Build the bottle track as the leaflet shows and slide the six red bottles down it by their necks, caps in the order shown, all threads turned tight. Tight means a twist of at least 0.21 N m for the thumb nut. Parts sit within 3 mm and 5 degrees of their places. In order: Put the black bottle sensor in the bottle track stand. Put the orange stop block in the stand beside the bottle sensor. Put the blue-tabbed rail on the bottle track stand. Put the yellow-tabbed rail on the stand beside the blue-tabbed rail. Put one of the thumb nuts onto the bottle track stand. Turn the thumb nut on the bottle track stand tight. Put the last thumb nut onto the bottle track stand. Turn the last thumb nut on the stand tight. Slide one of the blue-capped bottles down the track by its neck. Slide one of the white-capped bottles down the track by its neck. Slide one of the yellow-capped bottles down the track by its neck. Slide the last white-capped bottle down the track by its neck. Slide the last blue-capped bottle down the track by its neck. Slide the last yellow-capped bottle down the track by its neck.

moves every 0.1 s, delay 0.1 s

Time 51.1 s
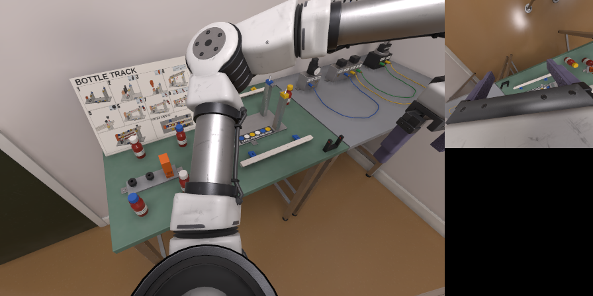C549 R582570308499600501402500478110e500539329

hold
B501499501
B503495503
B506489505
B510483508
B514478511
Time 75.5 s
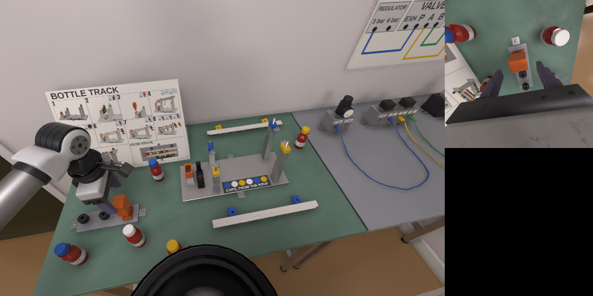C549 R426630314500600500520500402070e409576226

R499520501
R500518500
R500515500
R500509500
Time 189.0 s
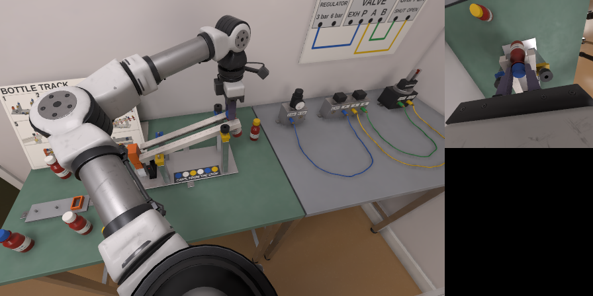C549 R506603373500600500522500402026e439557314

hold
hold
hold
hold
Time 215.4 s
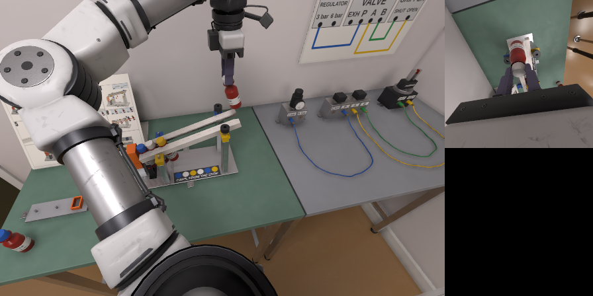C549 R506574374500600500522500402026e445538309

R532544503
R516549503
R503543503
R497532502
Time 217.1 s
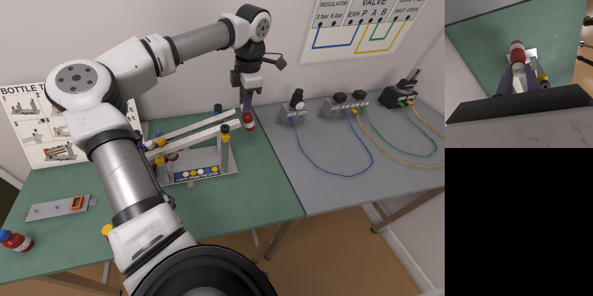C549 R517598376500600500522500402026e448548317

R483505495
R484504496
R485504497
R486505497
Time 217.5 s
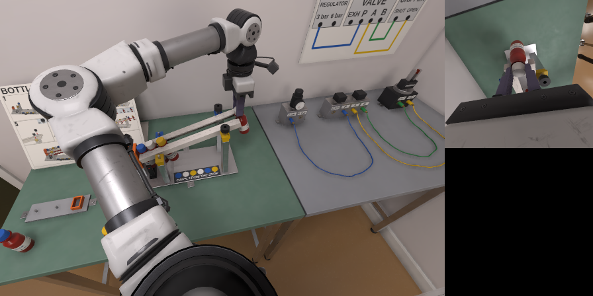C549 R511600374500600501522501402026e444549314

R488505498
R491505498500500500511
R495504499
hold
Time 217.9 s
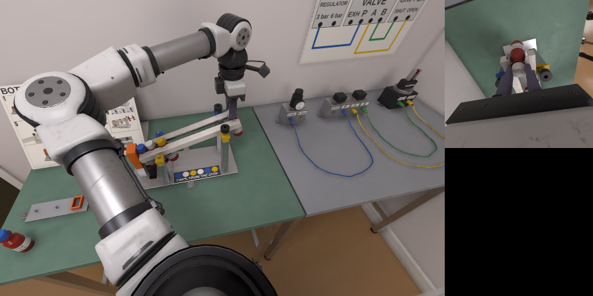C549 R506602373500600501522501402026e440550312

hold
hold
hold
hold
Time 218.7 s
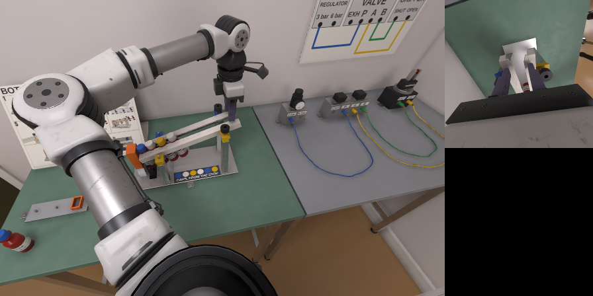C549 R505603373500600501522501402037e440550311

R491481496
R482488493499500501500
R468494486
R456498480500500502503
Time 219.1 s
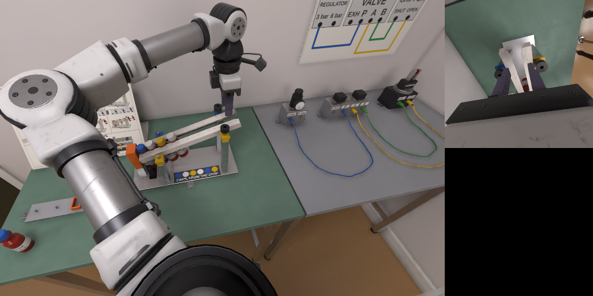C549 R502596371500600500522500402037e438547309

R446501475500500503500
R443503473499501503500
R442505471499501503500
R442507470499501503500
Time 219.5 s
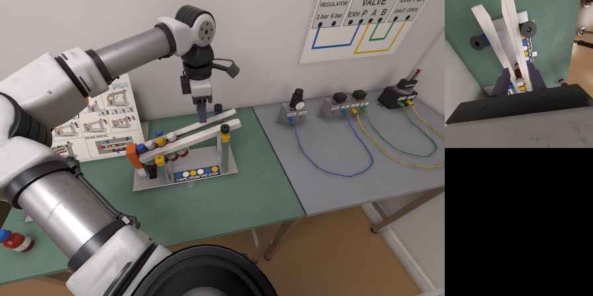C549 R481596362497600500521501402040e426547294

R442508470499501504500
R443509470499500504503
R443511469499500504500
R444512468499501504500
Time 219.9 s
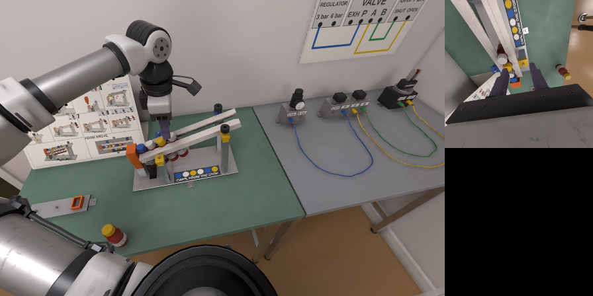C549 R458599349492600499520501402043e415550274

R444513468499501504500
R445513468499501504503
R445514467499501504500
R446515467499500504500
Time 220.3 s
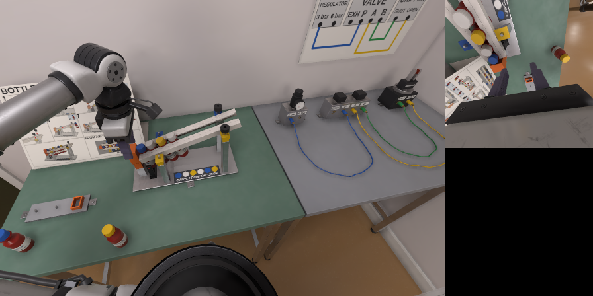C549 R435605336487599498519501402046e410554253

R446515467499500504500
R446516466499501504500
R446517466499501504500
R446517467499501505504
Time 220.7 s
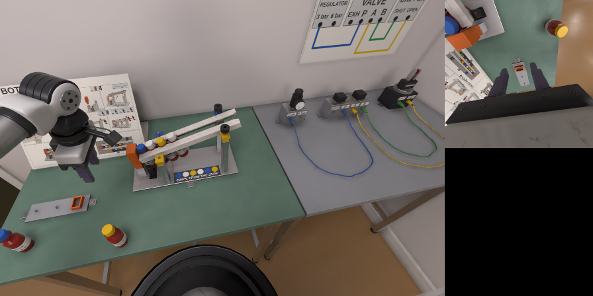C549 R413611322482598497518500402046e410559234

R446516467499500504500
R447516467499500504505
R446516467500500504500
R446516468500501504500
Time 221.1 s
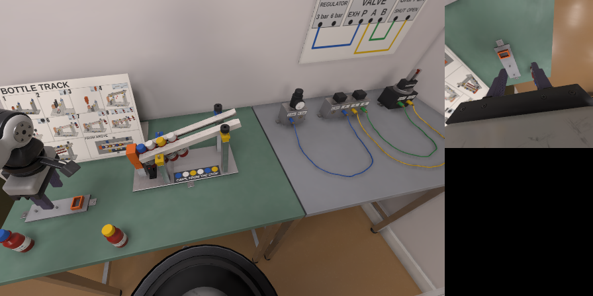C549 R391618308477597496517500401051e412563221

R446514470
R449513473499500503500e503510489
R458509479e502510492
R471507486
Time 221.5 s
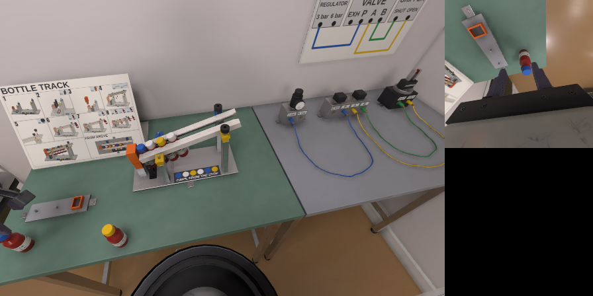C549 R369624295473596496516500401051e415567213

R485503494500501501500
hold
R500499500
hold
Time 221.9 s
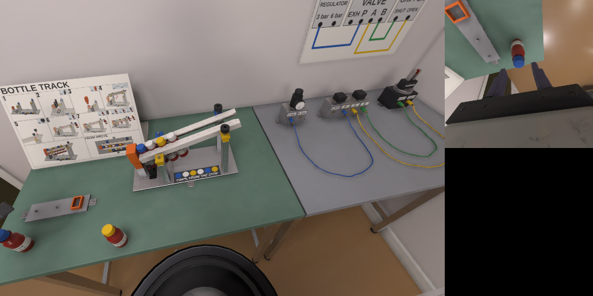C549 R361626291472596496515500401051e415569212

hold
hold
R498507500
R496514500
R495519499
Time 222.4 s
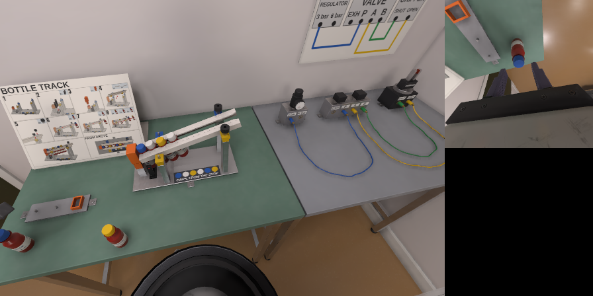C549 R361626291472596496515500401051e415569212

R495518499
R496516499
R496513500
R498509500
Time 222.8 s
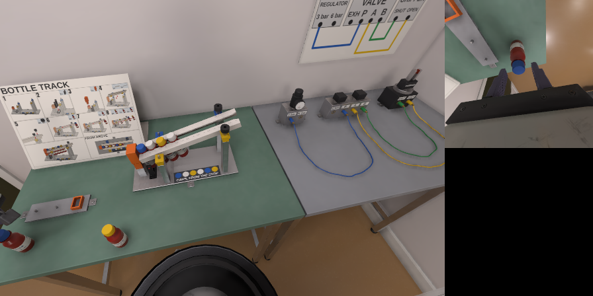C549 R359634291472596496515500401051e414573212

hold
hold
R500499499500499500466
hold
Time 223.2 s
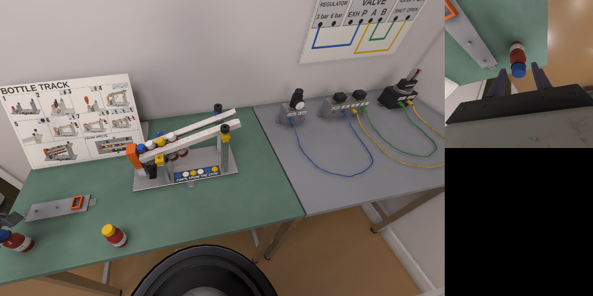C549 R358636291472596496515500401051e414574213

hold
hold
hold
hold
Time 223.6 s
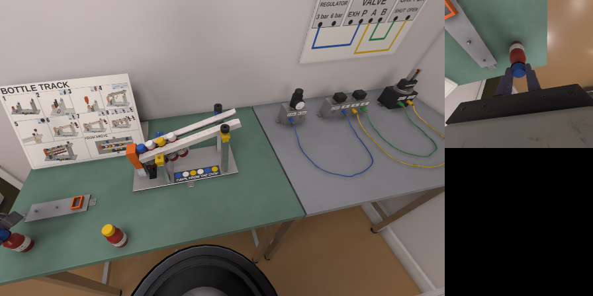C549 R358636291472596495516500401026e414574213

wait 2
R505490503
R512480506
R525472513500500499500
R538471518500500498500
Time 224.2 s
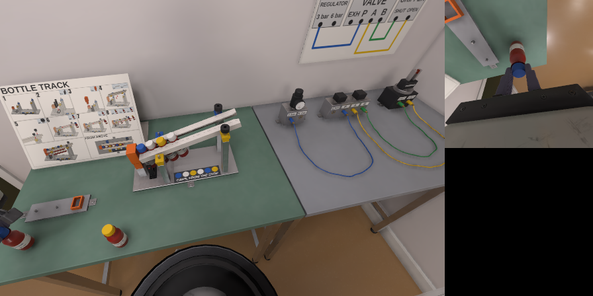C549 R361632292472596496516500401026e414571213

R548469523501500498500
R552469524501500497500e499485508
R555470524500500497500e497486514
R555470525500499497500
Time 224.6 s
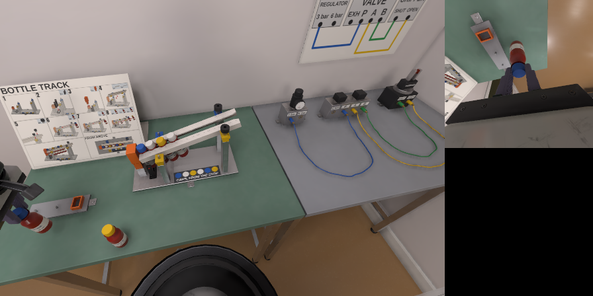C549 R381618302475597497516501401026e414563216

R556471525500499496500
R556471525500499496500
R556472525500500496500
R556472525501500496500
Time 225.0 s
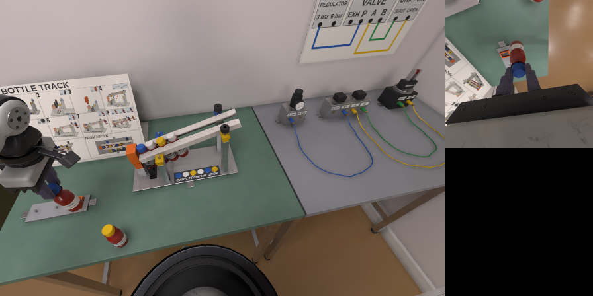C549 R401608311478598496517500402026e413558223

R557473525501499496500
R558473525501499496500
R558474526500499496500
R558474526500499496500
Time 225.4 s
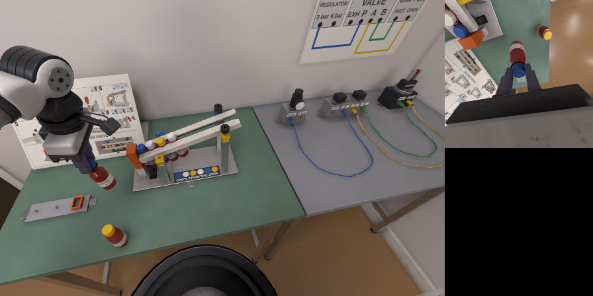C549 R424596321483598497518500402026e412550236

R558475526501499496500
R558476525501500496500
R558477525501500496500
R558478526501499496500
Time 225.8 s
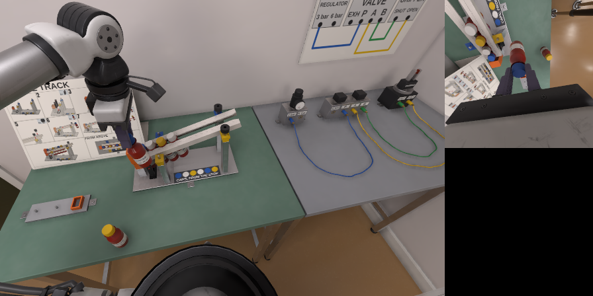C549 R447586331488599498519500402026e415541253

R559480526501499496500e515492550
R559481526501500496500e517497553
R559483527501500496500e521495552
R559485527501499497500e524500555
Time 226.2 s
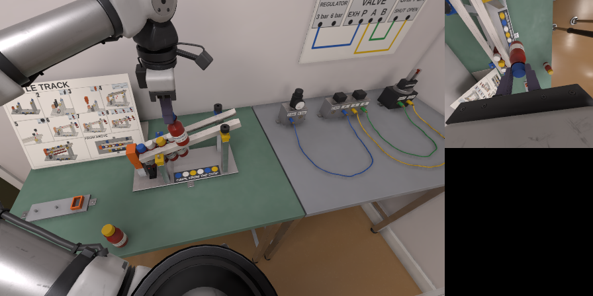C549 R471578342493600499520500402026e421537273

R559489528501499497500e529502555
R559494529500500497500
R558500531501500497500
R556507533501499498500e537507546
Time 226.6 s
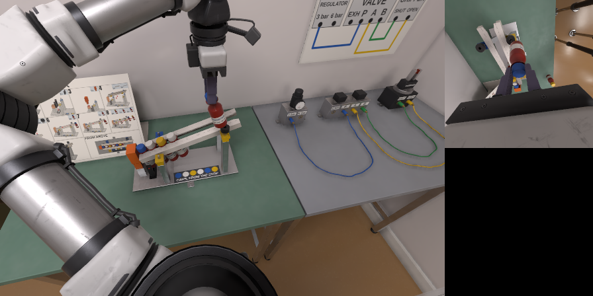C549 R496573354497600499521500402026e433536295

R547520534501499498500e532521545
R537533533e526525538
R521545529
R508549525
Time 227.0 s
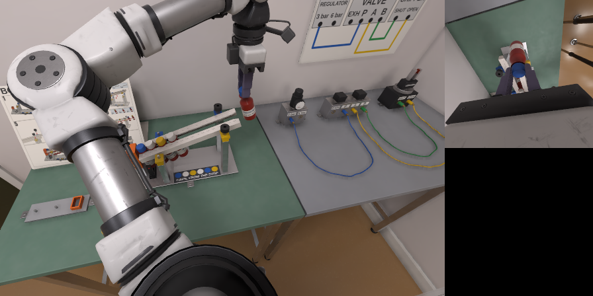C549 R515580368499600499522500402026e447541313

R498543518
R495532512
R495517505
R498506501
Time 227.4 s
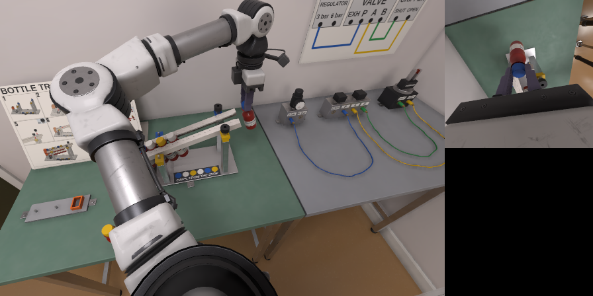C549 R517597375499600500522500402026e449550318

hold
hold
R493502499
R487503497
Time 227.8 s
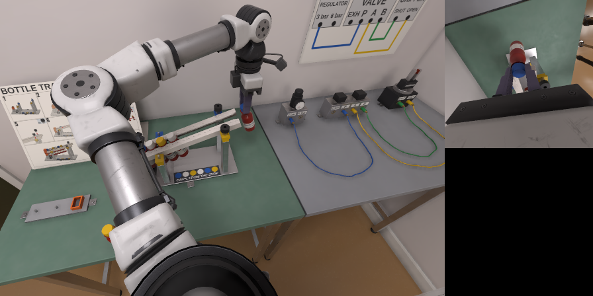C549 R517599376500600500522500402026e448551319

R484504496500500499500
R485504496
R485505496
R486505497
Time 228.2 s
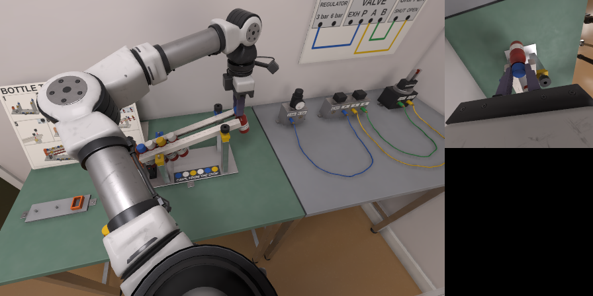C549 R511600374500600500522500402026e444552315

R488505498
R491505498500500500511
R495504499
hold
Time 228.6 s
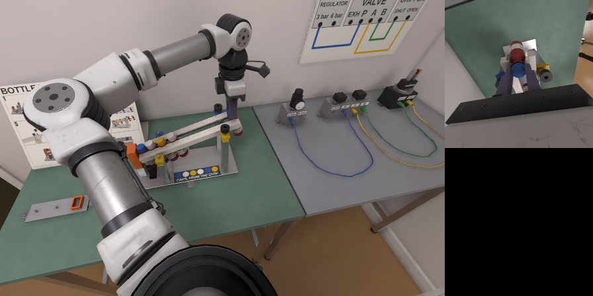C549 R506603373500600500522500402026e439553313

hold
hold
hold
hold
